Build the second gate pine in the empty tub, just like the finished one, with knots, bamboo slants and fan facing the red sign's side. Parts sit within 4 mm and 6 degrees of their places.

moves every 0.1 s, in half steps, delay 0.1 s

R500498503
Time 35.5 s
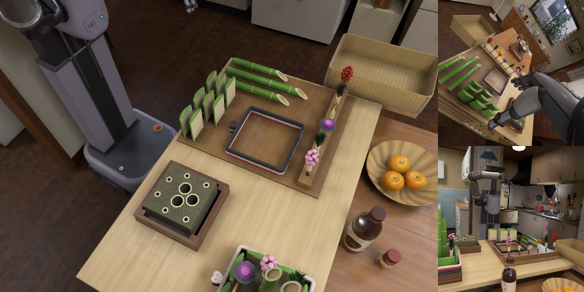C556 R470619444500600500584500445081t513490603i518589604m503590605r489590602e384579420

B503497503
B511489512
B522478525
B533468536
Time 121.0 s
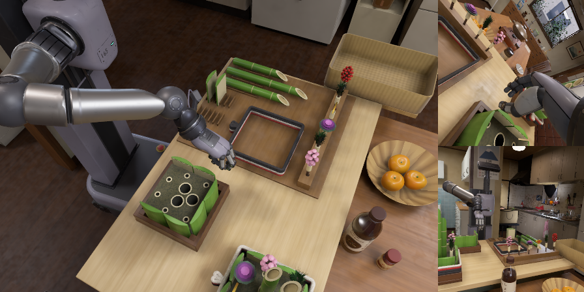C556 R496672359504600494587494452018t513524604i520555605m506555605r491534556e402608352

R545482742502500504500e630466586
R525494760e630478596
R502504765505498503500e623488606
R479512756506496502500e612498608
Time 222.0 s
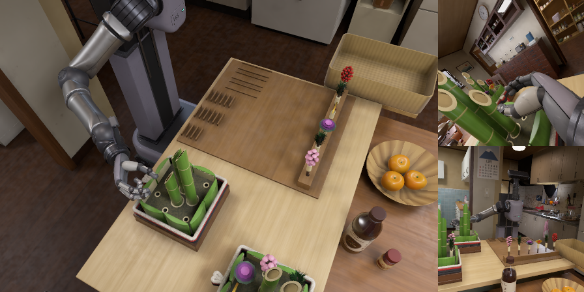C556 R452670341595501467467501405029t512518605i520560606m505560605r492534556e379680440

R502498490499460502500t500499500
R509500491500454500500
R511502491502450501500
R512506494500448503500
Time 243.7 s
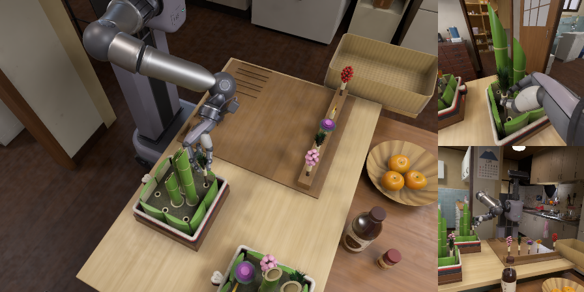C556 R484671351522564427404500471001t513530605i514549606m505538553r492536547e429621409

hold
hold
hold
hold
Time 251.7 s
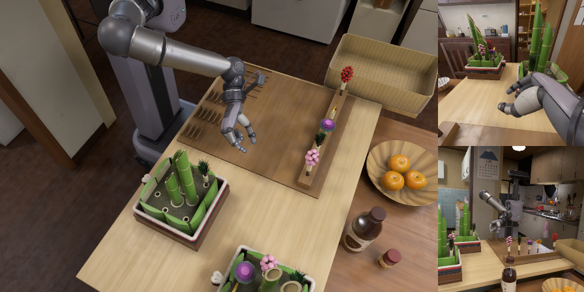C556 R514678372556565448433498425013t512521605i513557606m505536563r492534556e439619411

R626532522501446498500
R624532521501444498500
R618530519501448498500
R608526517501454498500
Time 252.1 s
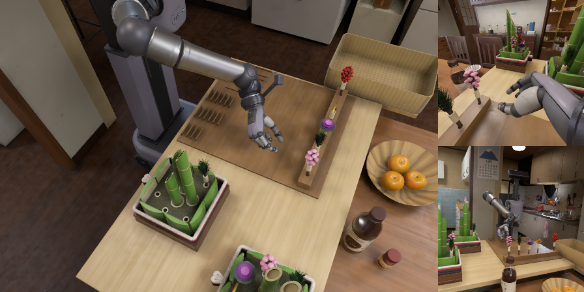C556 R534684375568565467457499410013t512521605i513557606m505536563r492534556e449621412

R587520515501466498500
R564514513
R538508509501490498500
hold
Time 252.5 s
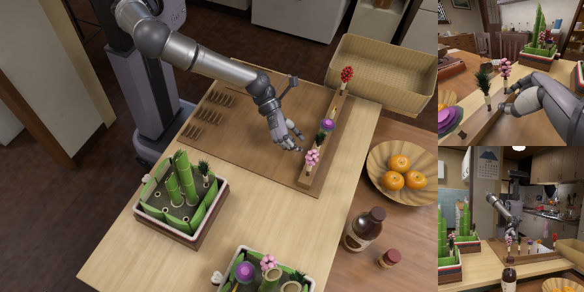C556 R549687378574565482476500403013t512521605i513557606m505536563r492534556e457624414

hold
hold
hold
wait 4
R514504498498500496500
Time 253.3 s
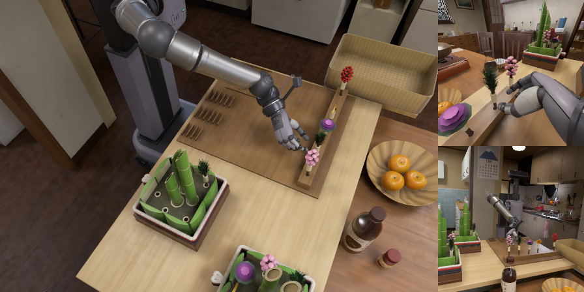C556 R552688378575564484478501402013t512521605i513557606m505536563r492534556e459625415

R527510492497500493500
R541512490497498490500
R544508489
R532504493499500494500
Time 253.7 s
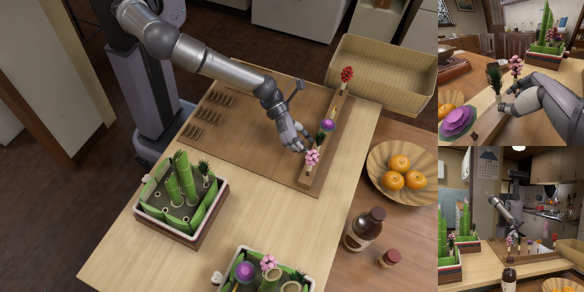C556 R556690377577562483478500402013t512521605i513557606m505536563r492534556e462627415

R518500498
R506498502500500497500
hold
hold
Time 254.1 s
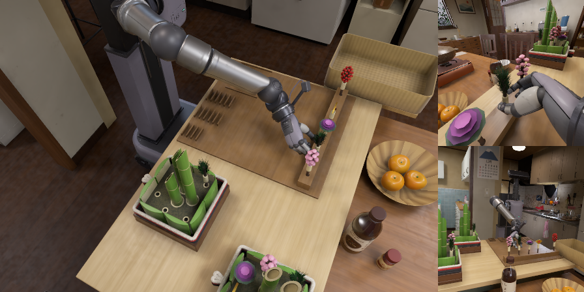C556 R559690376578560483478500402013t512521605i513557606m505536563r492534556e465629417

Rt500506500i500495500
Ri500494500
Rt500506500i500494500
Rt500506500i500494500
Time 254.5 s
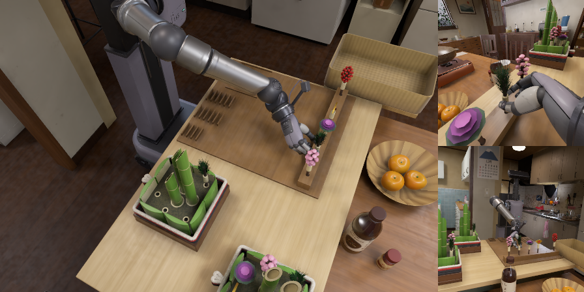C556 R559690376578560483479501402006t512526605i513553606m505536563r492534556e465629416

Rt500505500i501494500
Rt500502499i500497499
Rt500506498i501493498m500500499r500500499
Rt501510496i502491496m500500497r500500497
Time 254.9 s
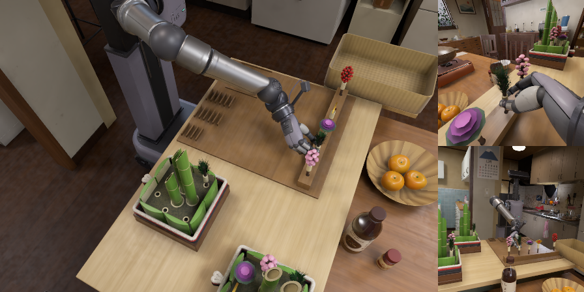C556 R559690376578560483479500402003t512527605i513550606m505536563r492534556e465629416

hold
Rt501510497i501490497m500500497
R499492502i501490497m500500497r500500498
R499470502r500500498
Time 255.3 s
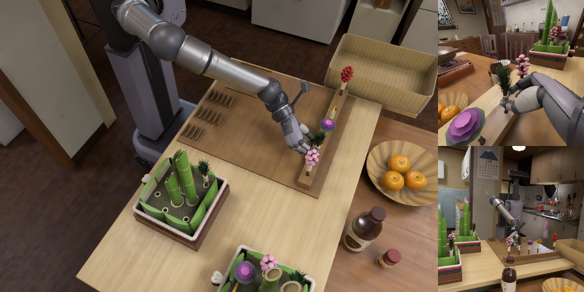C556 R559690376578560483479500402001t512529604i513549606m505537559r492534553e465629416

R497440500
R484414499500498500500m500500497r500500498
R462398495500496500500e435450484
R426406487499494502500
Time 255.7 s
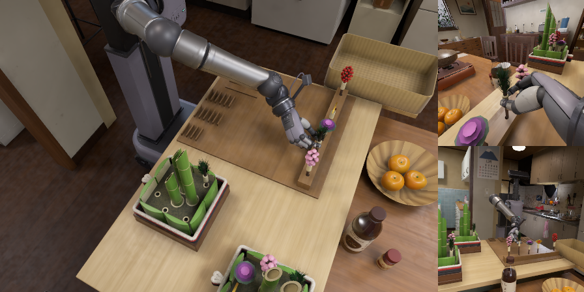C556 R558682376578560484479500402001t512529604i513548606m506537556r492534550e463626416

R393420481499490502500m500500498r500501498
R372432476499490502500
R362440477500488500500
R360444477502488501500t502509498m500501499r500501498
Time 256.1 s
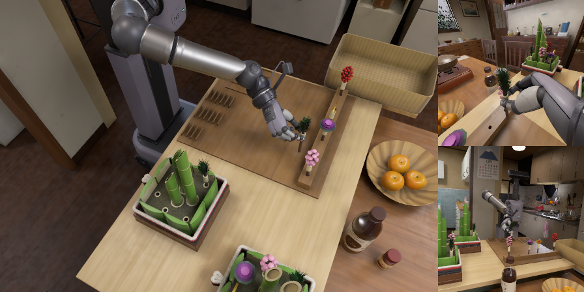C556 R543669373578561487483500401001t512529604i513548606m506537554r492535548e446619412

R358448479500488503500e322550485
R358452483500488503500e324604489
R360458487500488503500e334668496
R359466492502486501500e363710511
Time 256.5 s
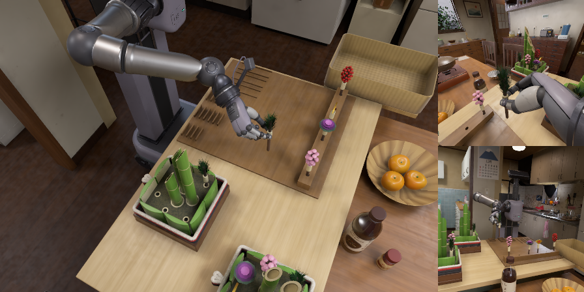C556 R520661369578562491489500401001t513529605i513548606m506538553r492536547e419624409

R356472492502486501500e388714534
R349480489499488502500e409684553
R340484488498490503500e421652567
R339492490498490503500
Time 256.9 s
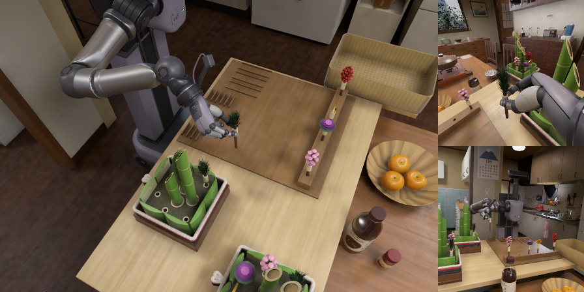C556 R499657368579562498497500400001t513529605i513548606m506538553r492536547e399655412

R339498492499490504500
R343504490500490503500
R346508482500490503500
R355508459500490503500
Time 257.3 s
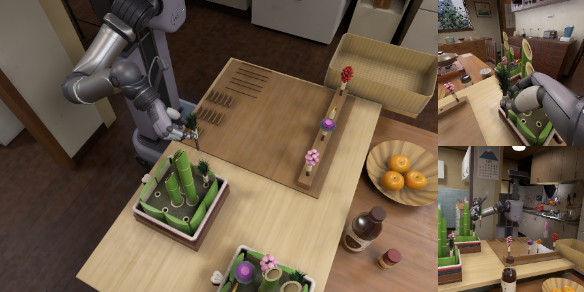C556 R475656367578562502502500400001t513529605i513548606m506538553r492536547e390673423

R368508434500490503500
R390504406499488502500
R418502384499488502500
R454498367499488502500e521430446
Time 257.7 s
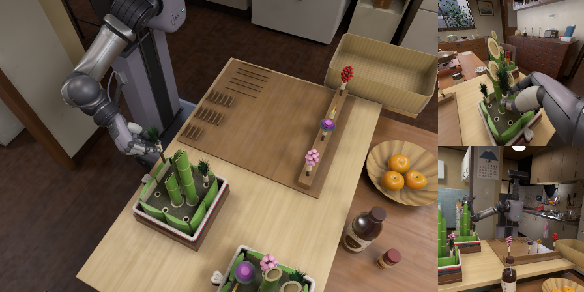C556 R455658357577563506508500400001t513529605i513548606m506538553r492536547e387678429

R488498360499490502500e534406431
R528498366498490503500
R558500379498492503500
R576502409
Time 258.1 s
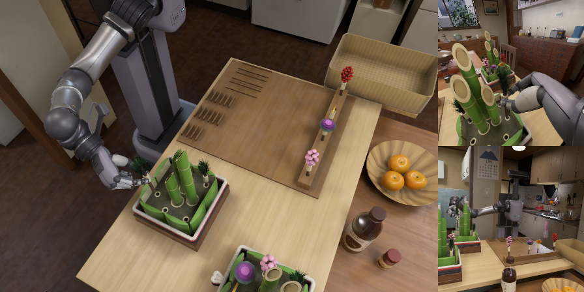C556 R453658337576563512515501401001t513529605i513548606m506538553r492536547e391666419

R583508441
R576528472
R566550493
R543566501
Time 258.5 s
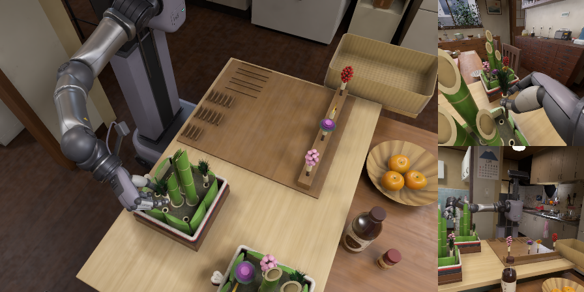C556 R465660327576564513517500401001t513529605i513548606m506538553r492536547e399652412

R524566504
R509550504
hold
hold
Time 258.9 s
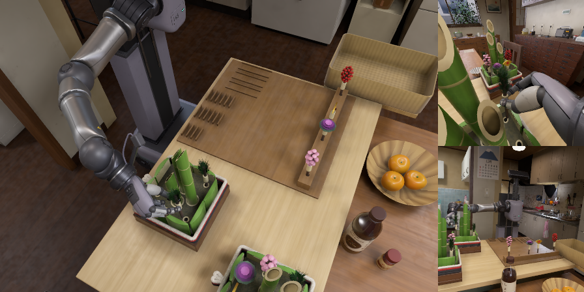C556 R469670327576564512516500401001t513529605i513548606m506538553r492536547e400652412

hold
hold
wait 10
R504500505497498498500
R507500505494498498500
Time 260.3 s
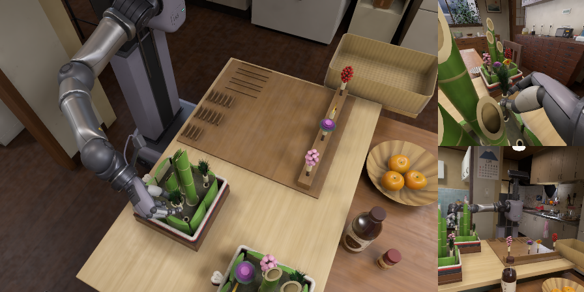C556 R469671327576564512516500401001t513529605i513548606m506538553r492536547e399653412

R508502506492500497500
R507502505492500497500
R504502505
R502504504
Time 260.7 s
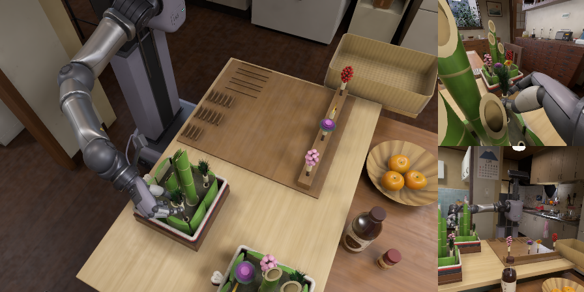C556 R470671327576564510517496401001t513529605i513548606m506538553r492536547e399654412

R500506503
R500510503
R500512503
R500512503
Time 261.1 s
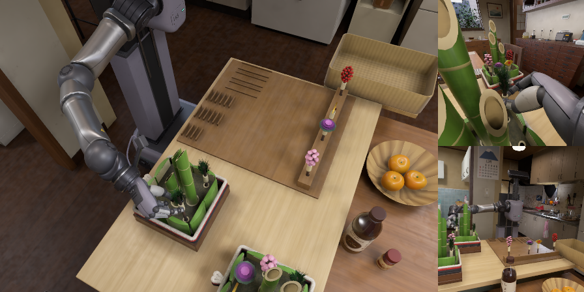C556 R470672328577563510517495402001t513529605i513548606m506538553r492536547e398655413

R500514503
R500514503
R500514503
R500512503502500501500
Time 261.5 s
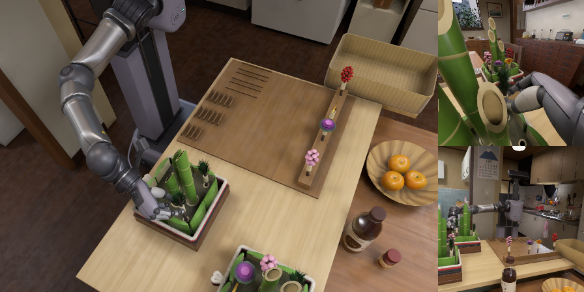C556 R470675328577563510517495402001t513529605i513548606m506538553r492536547e398655413

R500512503
R500512503
R500514503502500501500
R500514503
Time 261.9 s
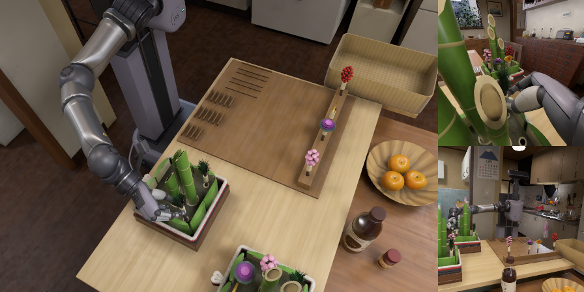C556 R470677328576564510517496401001t513529605i513548606m506538553r492536547e398655413

R500514503503500500500
R500512503
R500512503502500501500
R500512503
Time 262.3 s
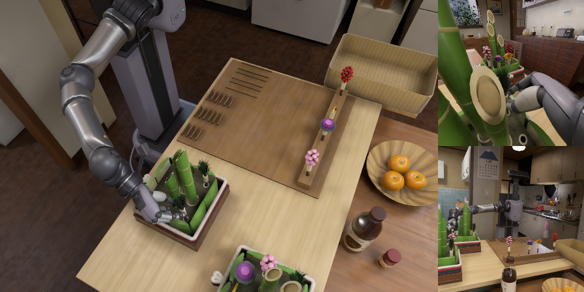C556 R470680328576563511517497401001t513529605i513548606m506538553r492536547e399655413

R500512503
R500512503
hold
hold
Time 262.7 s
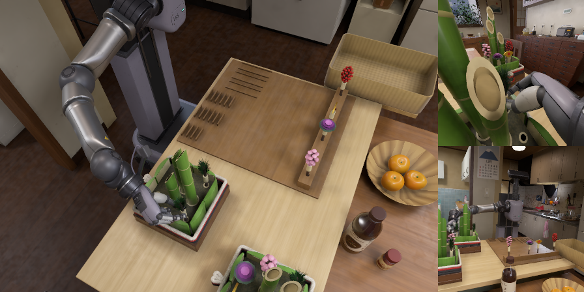C556 R470682328576564511517498401001t513529605i513548606m506538553r492536547e399656413

hold
hold
Rt501507498i501493498
Rt500503499i500497499
Rt500499500i500501500
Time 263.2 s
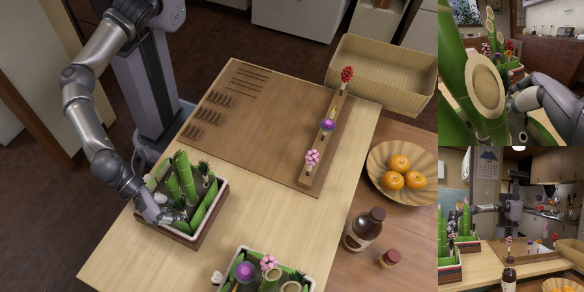C556 R470682328576564511517498401001t513529605i513549606m506538553r492536547e399656413

Rt500498500i500502500
Rt500497500i499503500
Rt500496500i499504500
Rt500495500i499505500m500499504r500499503
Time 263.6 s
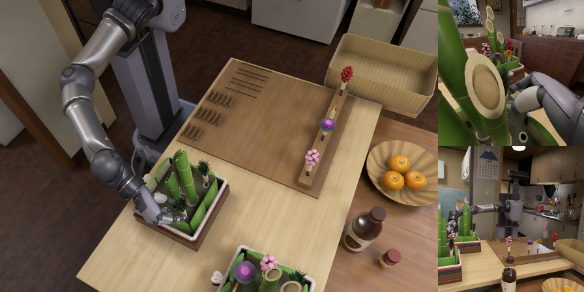C556 R470682328576564511517498401006t512526605i513551606m506538553r492536547e399656413

Rt500497500m500500504r500499504
Rm500500503r500500506
Rm500498504r500499505
Rm500498504r500499504
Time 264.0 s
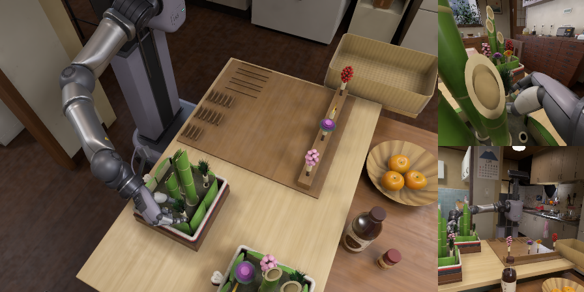C556 R470682328576564511517498401011t512523605i512556606m506537557r492535552e399656413

Rr500499503
hold
R489498502m500501501
R476498500
R458494497m499501501
